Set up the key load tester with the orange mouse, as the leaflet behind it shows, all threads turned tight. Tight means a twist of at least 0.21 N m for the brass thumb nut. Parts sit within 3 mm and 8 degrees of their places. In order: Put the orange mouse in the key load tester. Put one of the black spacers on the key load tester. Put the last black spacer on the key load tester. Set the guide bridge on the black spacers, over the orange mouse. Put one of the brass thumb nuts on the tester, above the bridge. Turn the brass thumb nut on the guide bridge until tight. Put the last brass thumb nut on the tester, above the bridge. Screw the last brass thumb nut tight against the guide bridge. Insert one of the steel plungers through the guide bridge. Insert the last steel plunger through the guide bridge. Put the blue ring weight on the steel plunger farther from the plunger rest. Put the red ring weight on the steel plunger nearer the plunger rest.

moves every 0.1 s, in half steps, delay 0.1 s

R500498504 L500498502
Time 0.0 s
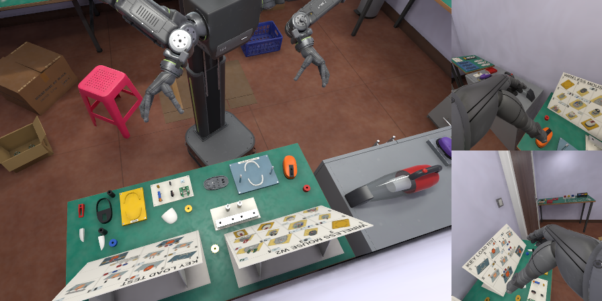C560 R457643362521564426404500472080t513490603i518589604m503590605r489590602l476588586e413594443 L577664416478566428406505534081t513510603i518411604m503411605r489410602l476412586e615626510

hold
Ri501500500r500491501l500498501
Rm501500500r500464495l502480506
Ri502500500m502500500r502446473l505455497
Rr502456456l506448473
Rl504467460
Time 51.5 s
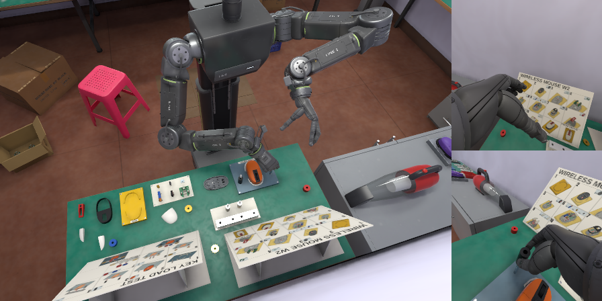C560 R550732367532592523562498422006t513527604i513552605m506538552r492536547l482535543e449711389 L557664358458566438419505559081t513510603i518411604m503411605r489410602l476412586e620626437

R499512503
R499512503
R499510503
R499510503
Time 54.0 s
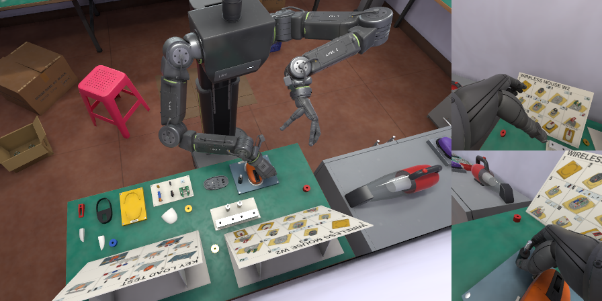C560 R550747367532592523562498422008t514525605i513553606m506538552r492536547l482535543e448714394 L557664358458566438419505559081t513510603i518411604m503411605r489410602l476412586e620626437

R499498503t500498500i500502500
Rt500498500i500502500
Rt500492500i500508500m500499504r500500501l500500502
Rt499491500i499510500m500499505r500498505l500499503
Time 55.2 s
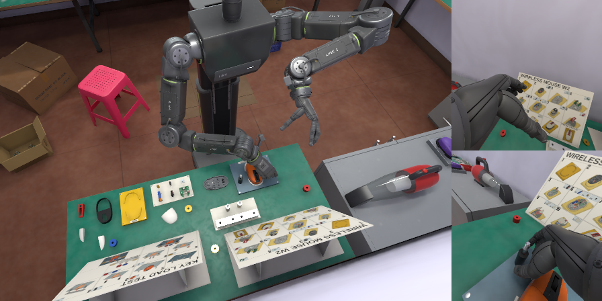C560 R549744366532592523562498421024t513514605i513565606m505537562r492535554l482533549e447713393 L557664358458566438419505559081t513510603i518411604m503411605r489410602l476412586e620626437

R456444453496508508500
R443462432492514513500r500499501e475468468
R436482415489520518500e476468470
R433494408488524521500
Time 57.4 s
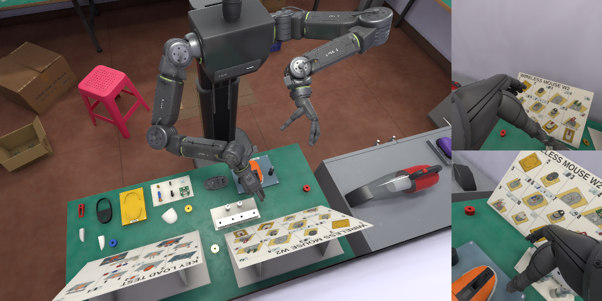C560 R531735343520597510548499412080t512490603i520585606m505589605r492534556l482533550e441705385 L556664358458566438419505559081t513510603i518411604m503411605r489410602l476412586e620626437

R464474451495510510500t500517501i500490500m500487500
R449470430494516514500t500512500i500490500m500489500
R444474421495518516500t500509499i500491499m500489499
R441488420495518516500t500505500i500491500m500495500
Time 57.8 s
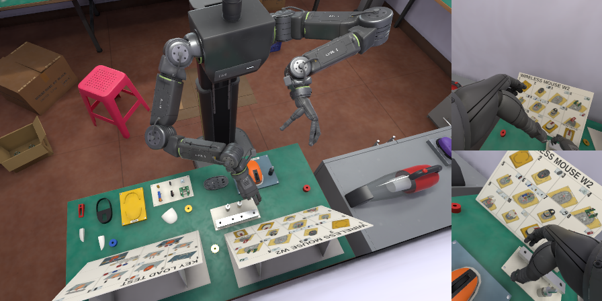C560 R525731334514599506542500409057t513506605i520575606m505576605r492534556l482533550e439701381 L556664358458566438419505559081t513510603i518411604m503411605r489410602l476412586e620626437

R443502419493518517500t500504500i500497500m501495500
R454526435493516517500m501500500
R467548456495516516500t500507500i500499500m500497500r500500499l500500499
R483542480495512512500t500501500i500497500m500497500r499500500l500499500
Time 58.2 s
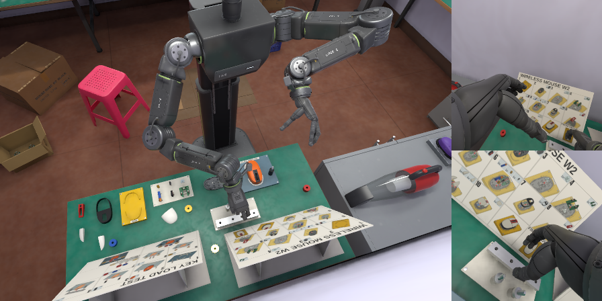C560 R514735319503600502531501405047t513511604i520570606m506571605r492534555l482533550e441699379 L556664358458566438419505559081t513510603i518411604m503411605r489410602l476412586e620626437

R494522494t500505500m500496500r500500499l500500499
Rt500497500m500498500r500500501l501500500
Rt500498500
hold
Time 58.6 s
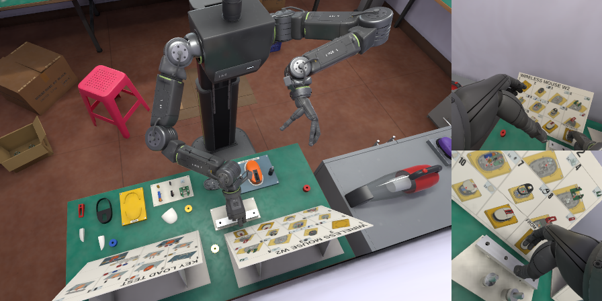C560 R513738317500600500528500404042t513512605i520567606m505568605r492534556l482533550e442699379 L556664358458566438419505559081t513510603i518411604m503411605r489410602l476412586e620626437

R501500502
hold
R501508502
R499530504
R499550504500498500500e504508507
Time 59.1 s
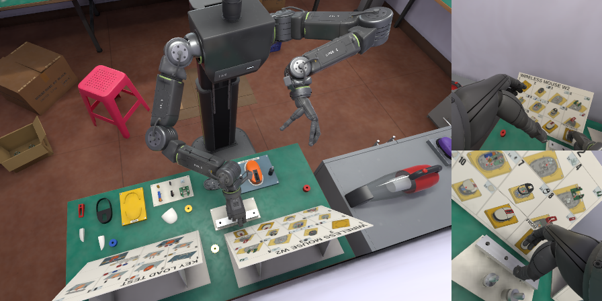C560 R514739317500600500528500404043t512512605i520567606m505568605r492534556l483533550e442700380 L556664358458566438419505559081t513510603i518411604m503411605r489410602l476412586e620626437

R499556504
R499546503
R499532503
R501518502
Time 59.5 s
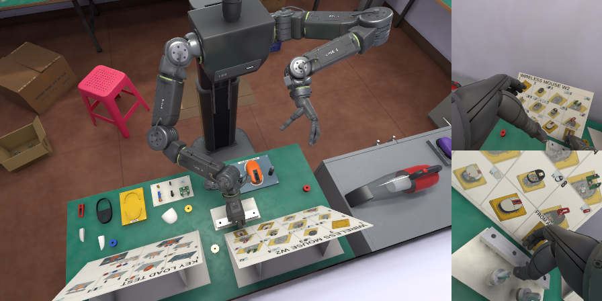C560 R514749318500600500529500404043t512511605i520567606m505568605r492534556l483533550e443702381 L556664358458566438419505559081t513510603i518411604m503411605r489410602l476412586e620625437

hold
R499504503
hold
hold
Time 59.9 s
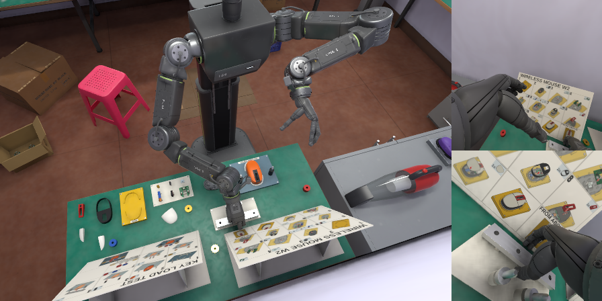C560 R514750318500600500529500404043t512511605i520567606m505568605r492534556l483533550e443702382 L556664358458566438419505559081t513510603i518411604m503411605r489410602l476412586e620625437

hold
Rt501509500i498490500m498490500
Rt502514500m498491501
Ri499491500m498491501
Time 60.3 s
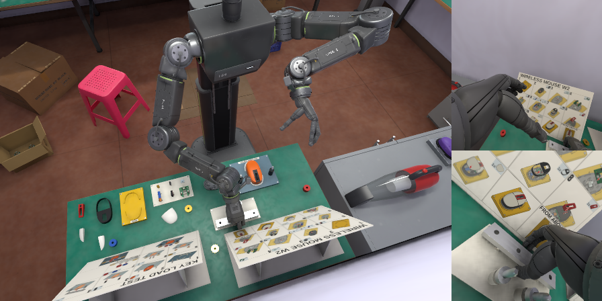C560 R513751318500600500529500404030t513518605i518560606m504561606r492534556l483533550e443702382 L556664358458566438419505559081t513510603i518411604m503411605r489410602l476412586e620625437

Rt501507500i499491500m500490500
Rt501507499i500490499m500489498
Rt501511498i500490499m500488497
Rt501516497i500487497m500489497
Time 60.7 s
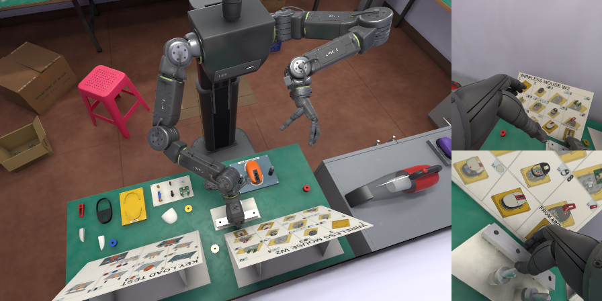C560 R513750318500600500529500404023t514519606i518555606m503555607r492534556l483533550e443702382 L556664358458566438419505559081t513510603i518411604m503411605r489410602l476412586e620625437

Rt501521495i499486496
Rt501525493
Rt501527492
hold
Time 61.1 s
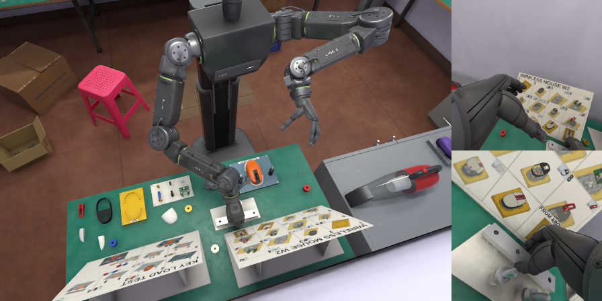C560 R513750318500600500529500404022t514520606i518555607m503554607r492534556l483533550e443702382 L556664358458566438419505559081t513510603i518411604m503411605r489410602l476412586e620626437

hold
R501480502
R503458503
R515434508
R529422518
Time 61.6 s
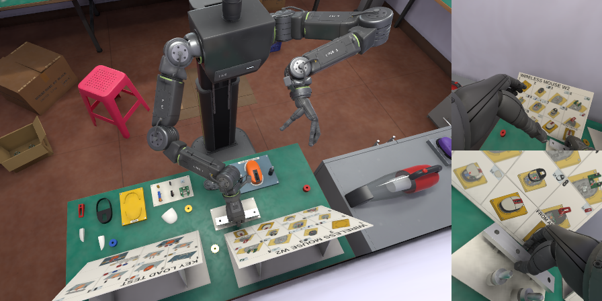C560 R515743318500600500529500404022t514520606i518555607m503555607r492534556l483533550e442701381 L556664358458566438419505559081t513510603i518411604m503411605r489410602l476412586e620626437

R554418531
R571424547e545478469
R575436571e527440445
R561454594e506392425
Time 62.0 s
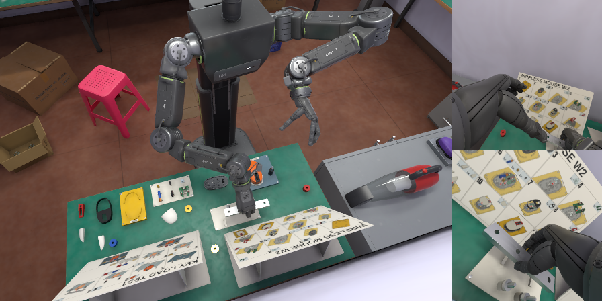C560 R526731326500600500529500404022t514520606i518555607m503555607r492534556l483533550e448696375 L556665358458566438419505559081t513510603i518411604m503411605r489410602l476412586e620626437

R539472611e503364422
R521486619e516356432
R512492620503502501500e538362446
R511494614e559374461
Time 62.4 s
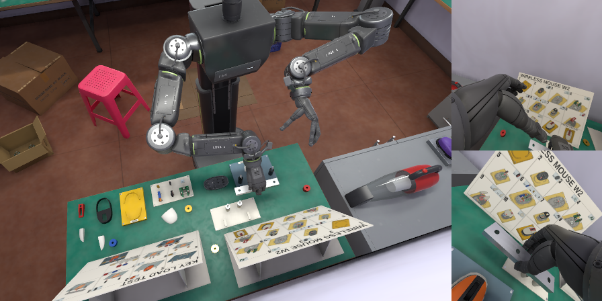C560 R533727347501600499529499404022t514520606i518555607m503555607r492534556l483533550e450672363 L556664358458566438419505559081t513510603i518411604m503411605r489410602l476412586e620626437

R509502596e564404476
R508510573e559434488
R504514545e542462495
R501512525e531476499
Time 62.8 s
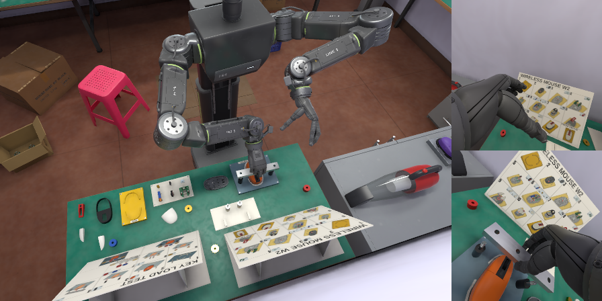C560 R534729361500600499528499404022t514520606i518555607m503555607r492534556l483533550e461658359 L557664358458566438419504559081t513510603i518411604m503411605r489410602l476412586e620625437

R499508511e516484499
R499504504e510486499
R499502503e508488500
Re506494500
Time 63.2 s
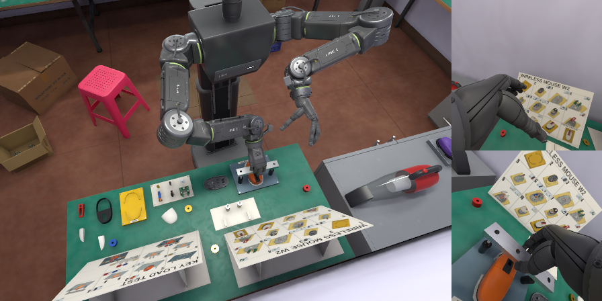C560 R534730362500600500528500404022t514520606i518555607m503555607r492534556l483533550e463656359 L556665358458566438419504559081t513510603i518411604m503411605r489410602l476412586e620626437

R499498503
hold
hold
hold
R500502500501498502500
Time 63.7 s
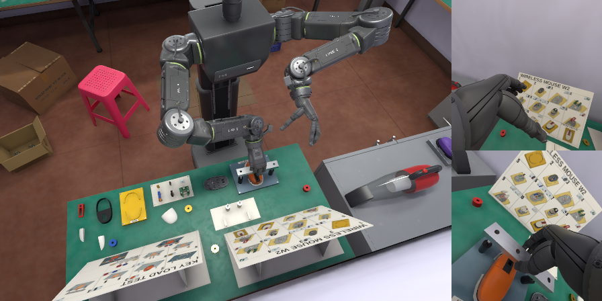C560 R534730362500600500528500404022t514520606i518555607m503555607r492534556l483533550e463655359 L557664358458566438419505559081t513510603i518411604m503411605r489410602l476412586e620626437

R500504500501496502500e506492500
R499506498501492502500e508480500
R499506498501492502500e508480500
R500506500e506492500
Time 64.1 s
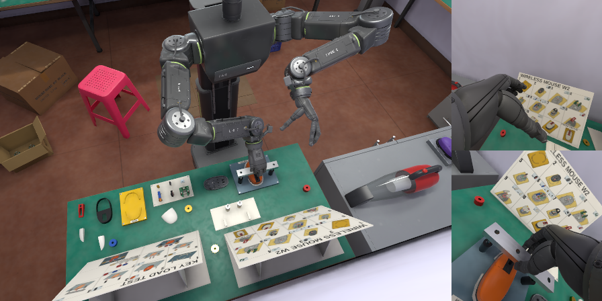C560 R535732362498600501532501405022t514520606i518555607m503555607r492534556l483533550e465653359 L557664358458566438419505559081t513510603i518411604m503411605r489410602l476412586e620626437

R499508503e504504501
R498510501e504506501
R498510501
R498510501
